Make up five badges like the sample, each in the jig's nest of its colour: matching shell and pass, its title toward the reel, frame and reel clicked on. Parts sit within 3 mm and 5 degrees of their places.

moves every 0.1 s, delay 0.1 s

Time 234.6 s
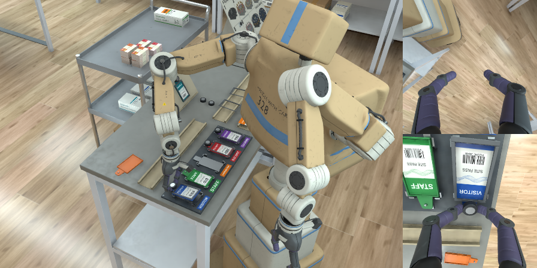C542 R472792508499600500452500412024t500480645i500520646e468692552 L553744401500600500532500405053t500535646i500465647e558633440

Rt500494500i500506500
Rt500494500i500506500
R501497500i500504501
R501494500
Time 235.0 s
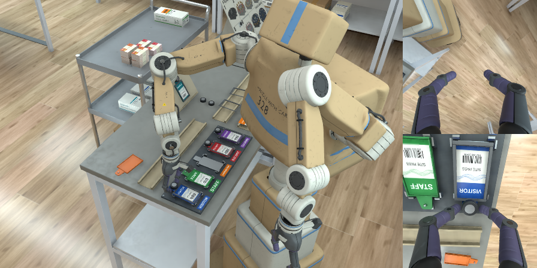C542 R472792508499600500452500412036t500473646i500526646e468692552 L553744401500600500532500405053t500535646i500465647e558633440

R501489501
R501485501
R501484500t500500501
R501486500
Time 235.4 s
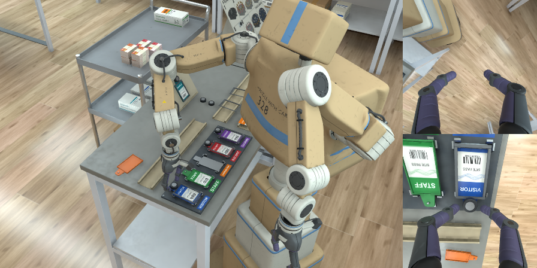C542 R472789508499600500452500412040t500472645i500528647e467690553 L553744401500600500532500405053t500535646i500465647e558633440

R501491501
R501496501
hold
hold
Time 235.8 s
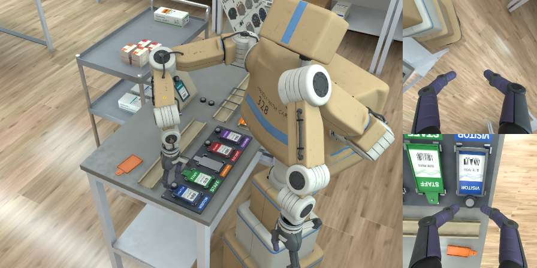C542 R472785508499600500452500412040t500472646i500528647e467688554 L553744401500600500532500405053t500535646i500465647e558633440

R503503500t500499500i500501500
R505507499499501499500
R505510500
R502509500
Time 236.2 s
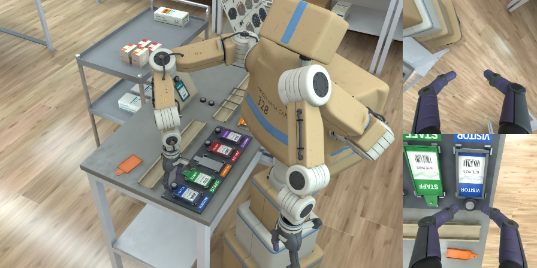C542 R473787508500600500451500413041t500471646i500529647e467689553 L553744401500600500532500405053t500535646i500465647e558633440

R501505500
hold
R502499501
hold
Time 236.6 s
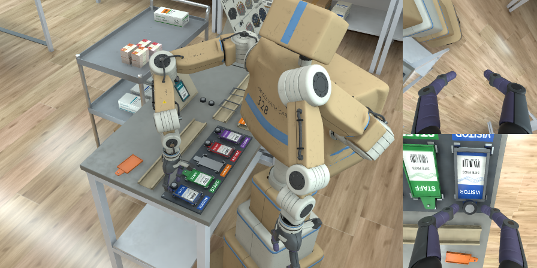C542 R473790508500600499451500413042t500471646i500529647e468691553 L553744401500600500532500405053t500535646i500465647e558633440

Rt500507500i500494500
Rt500513500i500488500
Rt500512500i500488500
Rt500506500i500495500
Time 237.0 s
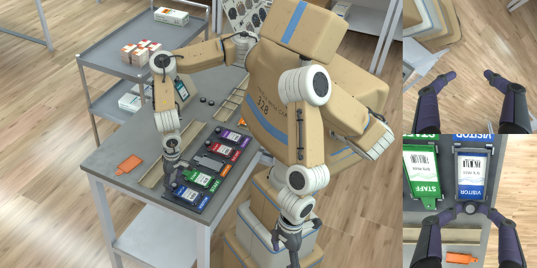C542 R474790508500600499451500413026t500479647i500523647e468691553 L553744401500600500532500405053t500535646i500465647e558633440

Rt500503498i500495498
Rt500507497i500489496
Rt500510496i500484494
Rt500511496
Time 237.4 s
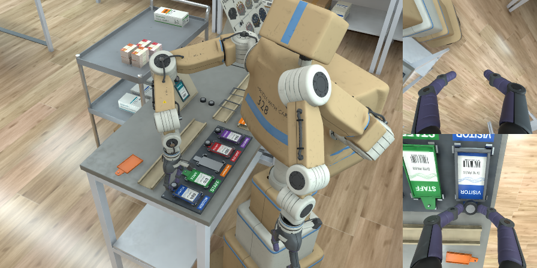C542 R473790508500600499451500413025t500480646i500522647e468691553 L553744401500600500532500405053t500535646i500465647e558633440

Rt500512496i500484495
hold
Rt500511496
hold
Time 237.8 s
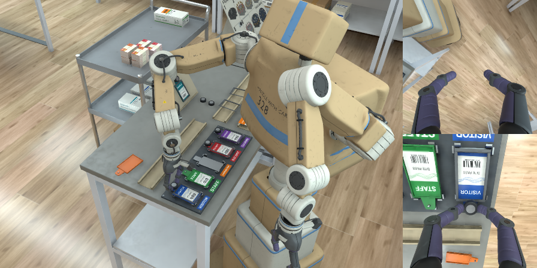C542 R474790508500600499451500413024t500481646i500522647e468691553 L553744401500600500532500405053t500535646i500465647e558633440

hold
R499495501
R498492502
R495491504
R494492505
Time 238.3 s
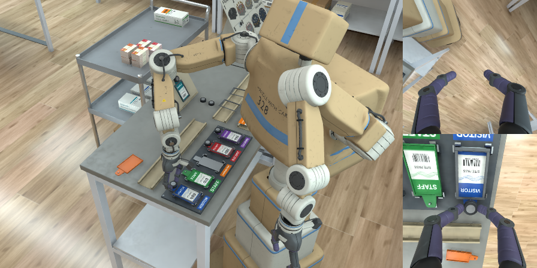C542 R473788508500600499452500413024t500481646i500522647e467690554 L553744401500600500532500405053t500535646i500465647e558633440

R496494504
hold
hold
R501499500
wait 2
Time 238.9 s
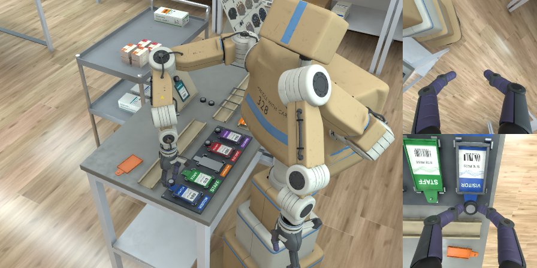C542 R471787509500600499451500413024t500481646i500522647e467689555 L553744401500600500532500405053t500535646i500465647e558633440

hold
R493501505501499500500
R485504510501499501500
R485509510
R490512507e501505500
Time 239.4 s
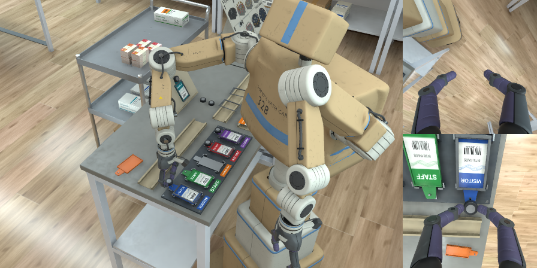C542 R468788511500600500452500412024t500481646i500522647e467689556 L553744401500600500532500405053t500535646i500465647e558633440

R497510503
R502506500
R505503499
R505499498
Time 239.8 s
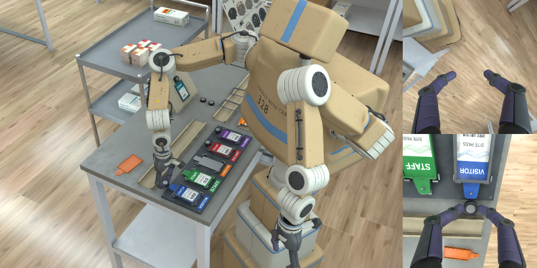C542 R465792512500600500452500412024t500481646i500522647e467691556 L553744401500600500532500405053t500535646i500465647e558633440

R504495498
R503492499
R505490498
R509490496
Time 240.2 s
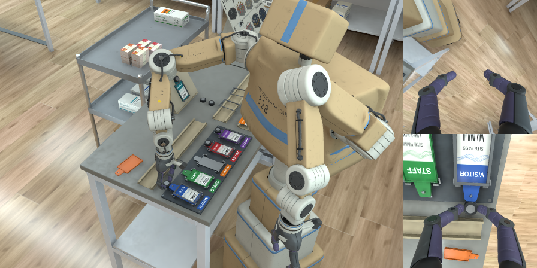C542 R467791511500600500452500412024t500481646i500522647e467690556 L553744401500600500532500405053t500535646i500465647e558633440

R514494493
R518497490
R512498493
hold
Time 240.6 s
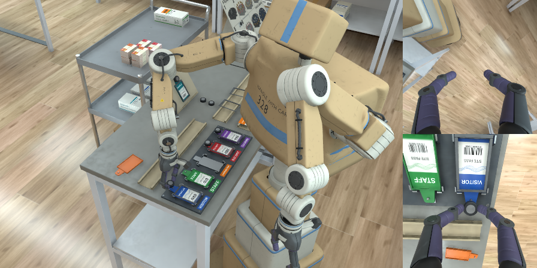C542 R471789509500600500452500412024t500481646i500522647e467690554 L553744401500600500532500405053t500535646i500465647e558633440

hold
R501499501
hold
hold
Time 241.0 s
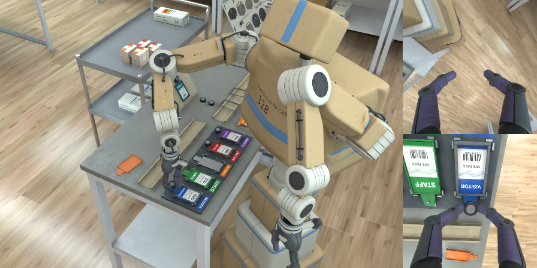C542 R472789508500600500452500412024t500481646i500522647e468690553 L553744401500600500532500405053t500535646i500465647e558633440

R502503501500499500500
R502507501500498499500
R502509501
R502507500
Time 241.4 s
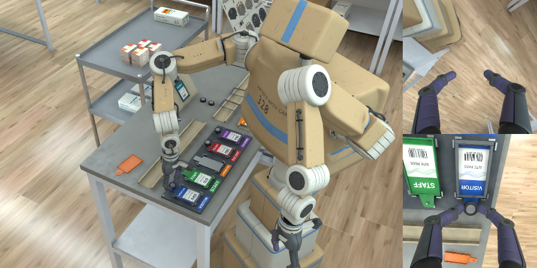C542 R472791508501600500454501411024t500481646i500522647e468691553 L553744401500600500532500405053t500535646i500465647e558633440

hold
hold
hold
R501504500t500513495i500479492
R501506500t500523490i500465483
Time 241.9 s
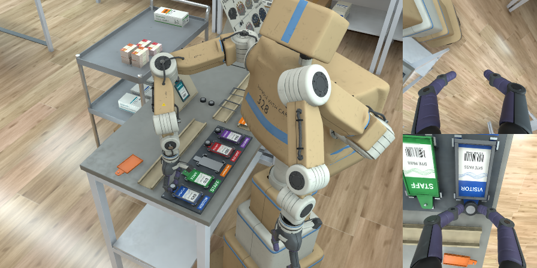C542 R472793508501600500454501411024t500481646i500521647e468693552 L553744401500600500532500405053t500535646i500465647e558633440

R501508501t500532483i500455473
R502508501i500456473
R502503501t500532482i500456474
R501499501t500532483
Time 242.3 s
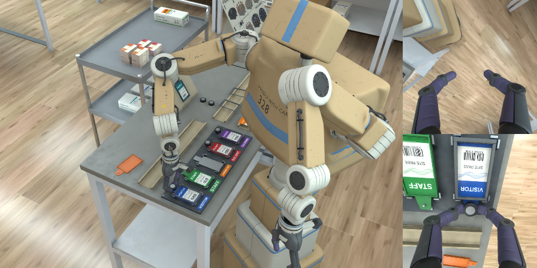C542 R472793508500600500454501411022t500482645i500520645e468693552 L553744401500600500532500405053t500535646i500465647e558633440

R501496500
R502495500
R502495501
hold
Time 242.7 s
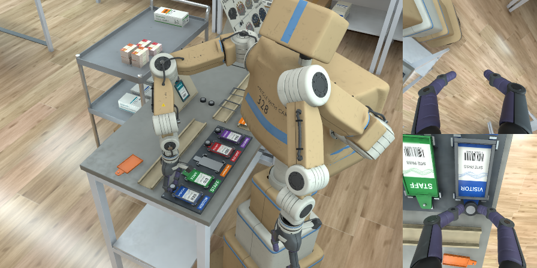C542 R472793508501600500454501411022t500482645i500521646e468693552 L553744401500600500532500405053t500535646i500465647e558633440

hold
hold
hold
R501499500t500517493i500475490
R501500500t500501500i500499500
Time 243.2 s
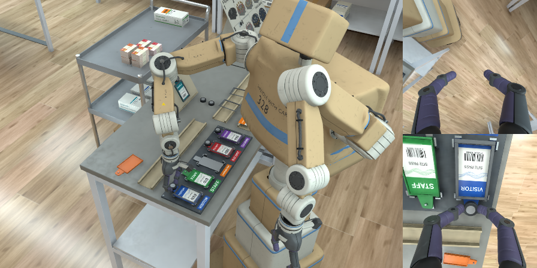C542 R472792508501600500454501411022t500482645i500521646e468692553 L553744401500600500532500405053t500535646i500465647e558633440

Rt500498500i500502500
Rt500496500i500503500
R501498501t500493500i500504500
Rt500493500i500505500
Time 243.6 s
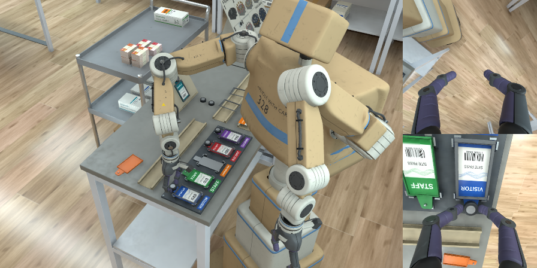C542 R472792508501600500454501411028t500479646i500524647e468693553 L553744401500600500532500405053t500535646i500465647e558633440

R501496501i500502500
R501494500t500498500
R501490500e499491499
R501485501
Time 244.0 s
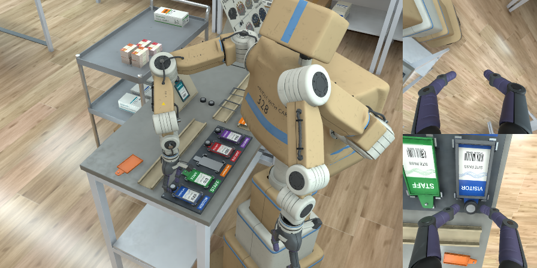C542 R472791508501600500454500411038t500472646i500527647e468692553 L553744401500600500532500405053t500535646i500465647e558633440

R501484501
R501486500
R501491500
hold
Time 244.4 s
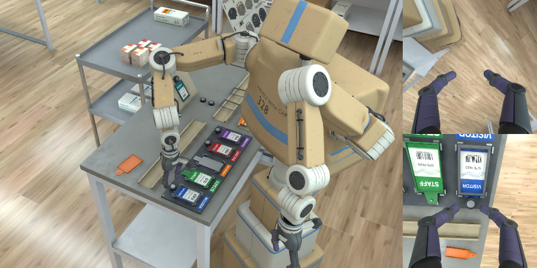C542 R472786508500600500454500411038t500472646i500527647e467688553 L553744401500600500532500405053t500535646i500465647e558633440

hold
hold
R496498505500495500500t500490500i500510500
R490497510500490500500
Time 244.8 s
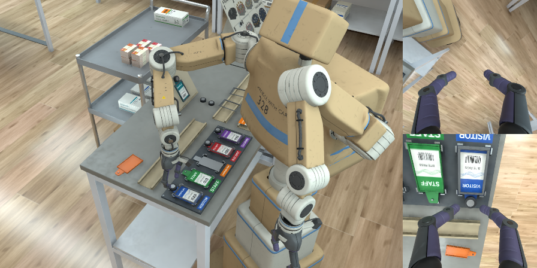C542 R472785508501600500454501411039t500472646i500527647e467687553 L553744401500600500532500405053t500535646i500465647e558633440

R481495517500483500500
R474495522499477500500
R468495527499472500500
R465496529500470501500
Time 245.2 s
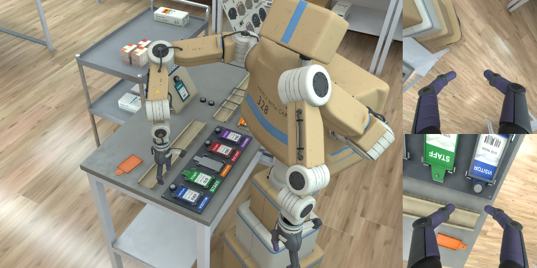C542 R463784515501600500479500402057t500462646i500537647e466685559 L553744401500600500532500405053t500535646i500465647e558633440

R464497530500469501500e498489515
R464498529500468500500e499493512
R464497528500469500500e499499511
R464498529500469501500e500504511
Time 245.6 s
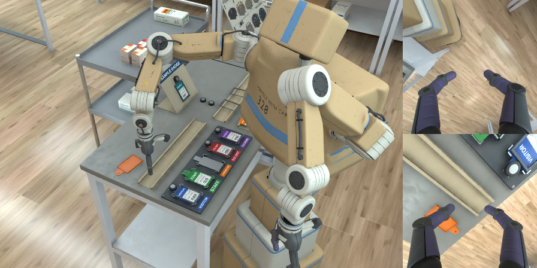C542 R448784527501600500524500403058t500462646i500537647e465681567 L553744401500600500532500405053t500535646i500465647e558633440

R464500530500468501500e500508508
R466503528500469501500e500512503
R469506525500471501500e500514497
R475507521500475501500e501514494
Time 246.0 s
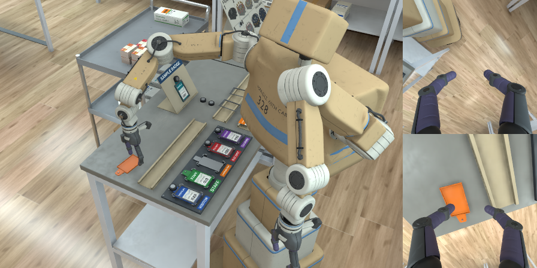C542 R432785539501600499563499422058t500462646i500537647e465684572 L553744401500600500532500405053t500535646i500465647e558633440

R485509513500483501500
R493511507501490501500
R498507503501495501500
hold
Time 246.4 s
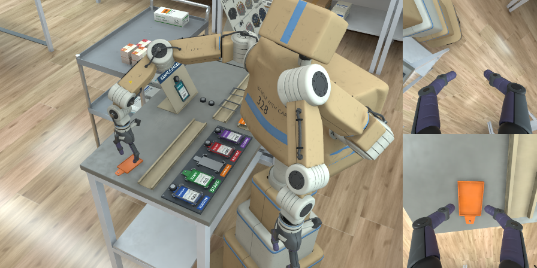C542 R426789544501600500578499438058t500462646i500537647e465689569 L553744401500600500532500405053t500535646i500465647e558633440

hold
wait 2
R502498499
R503497498
hold
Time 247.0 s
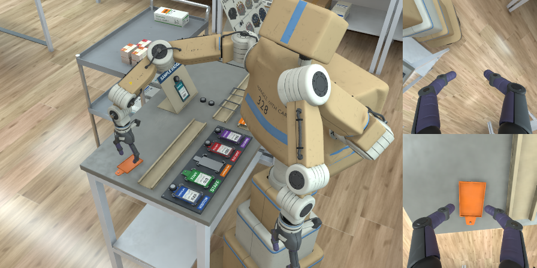C542 R425790544500600500579500439058t500462646i500537647e465689569 L553744401500600500532500405053t500535646i500465647e558633440

hold
hold
R503505500
R503512499
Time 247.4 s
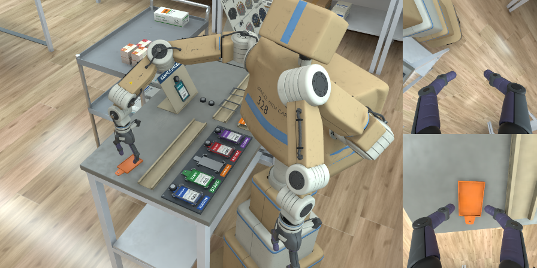C542 R426789543500600500579500439058t500462646i500537647e465689569 L553744401500600500532500405053t500535646i500465647e558633440

R503515498
R503513498
R503507499499500501500
hold
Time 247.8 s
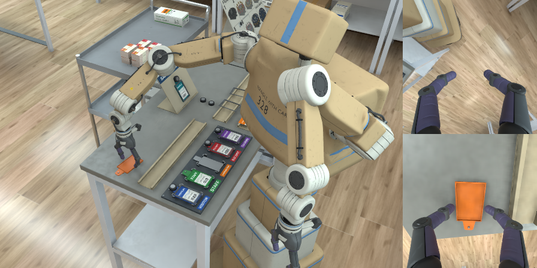C542 R426795543501600500579500438058t500462646i500537647e466693566 L553744401500600500532500405053t500535646i500465647e558633440

R502498501
hold
Rt500506500i500494500
R501498500t500512500i500488500
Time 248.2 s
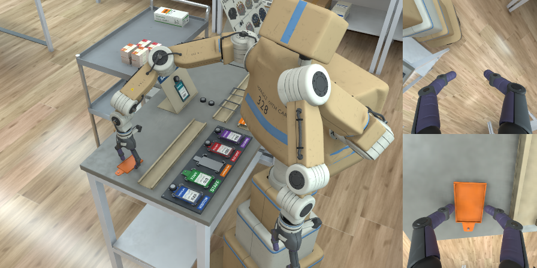C542 R426796543500600499579500438057t500462646i500537647e466694567 L553744401500600500532500405053t500535646i500465647e558633440

R501498501t500512500i500488500
Rt500503500i500495499
Rt500506498i500489497
Rt500507498i500488497
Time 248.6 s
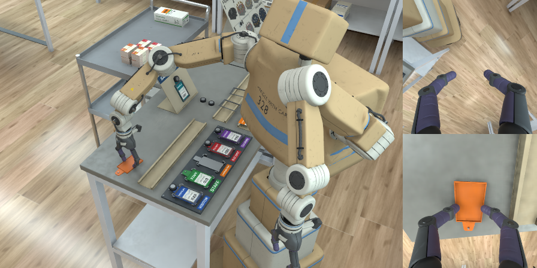C542 R426796543500600499579500438041t500472646i500529647e466694567 L553744401500600500532500405053t500535646i500465647e558633440

Rt500508498i500487497
R502498501t500509498i500485496
R502494501t500510498i500484496
R502488500t500511497i500483495
R502479500t500512497i500482495
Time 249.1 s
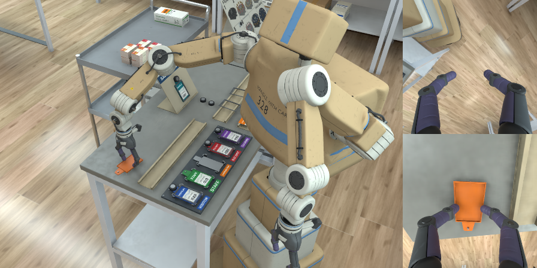C542 R426794543500600499579500439040t500471646i500528646e465692568 L553744401500600500532500405053t500535646i500465647e558633440

R502472500t500513496i500480494
R502472500
R502477500t500515496i500478493
R502487500t500516495i500477492
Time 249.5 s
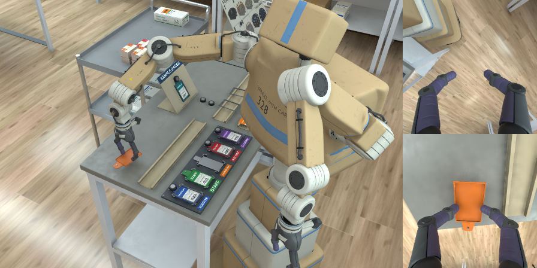C542 R426785543499600499579500438040t500471646i500528646e465687571 L553744401500600500532500405053t500535646i500465647e558633440

R502494500
hold
hold
B500500499
B499503491
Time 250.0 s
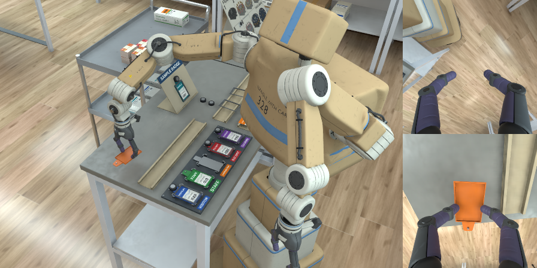C542 R426783543500600499579500438040t500471646i500528646e465685572 L553744401500600500532500405053t500535646i500465647e558633440

B498509477
B497516461
B496521447
B495525435
